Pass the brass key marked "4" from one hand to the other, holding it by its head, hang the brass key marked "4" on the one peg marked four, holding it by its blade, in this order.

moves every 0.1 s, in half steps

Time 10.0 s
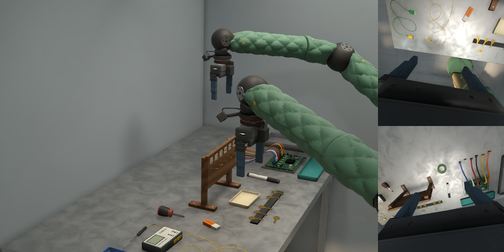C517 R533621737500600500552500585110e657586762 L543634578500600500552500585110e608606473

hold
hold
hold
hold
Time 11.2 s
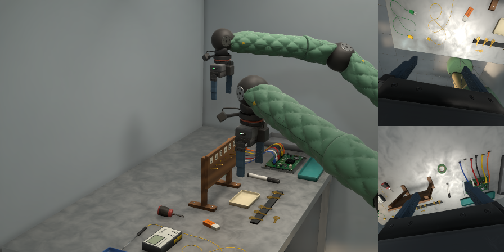C517 R533621737500600500552500585110e657586762 L543634578500600500552500585110e608606473

hold
hold
hold
hold
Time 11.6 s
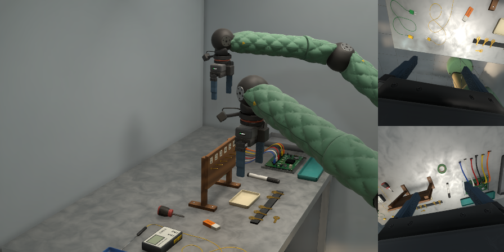C517 R533621737500600500552500585110e657586762 L543634578500600500552500585110e608606473

hold
hold
hold
hold
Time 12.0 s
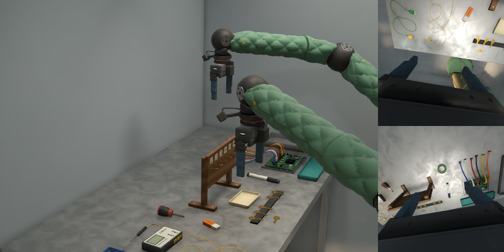C517 R533621737500600500552500585110e657586762 L543634578500600500552500585110e608606473

hold
hold
hold
hold
